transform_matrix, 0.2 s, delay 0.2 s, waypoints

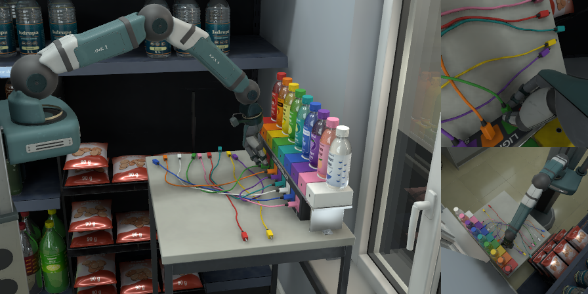R 701 -104 44, 23 -62 -75, 10 78 -62, 0, tips 16 36 124, 20 58 126, 7 45 63. Base. Camera -174 -1384 752, 45 80 -39, 87 -48 1
matrix: -0.968 0.104 0.227 0.701 -0.062 0.781 -0.621 -0.104 -0.242 -0.616 -0.750 0.044; gripper: 0.000; thumb: 0.016 0.036 0.124; index: 0.020 0.058 0.126; middle: 0.007 0.045 0.063
base: 0.000 0.000 0.000

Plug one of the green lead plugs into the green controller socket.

matrix: -0.968 0.107 0.228 0.701 -0.060 0.781 -0.621 -0.104 -0.245 -0.615 -0.750 0.043; thumb: 0.019 0.056 0.117; index: 0.020 0.039 0.117
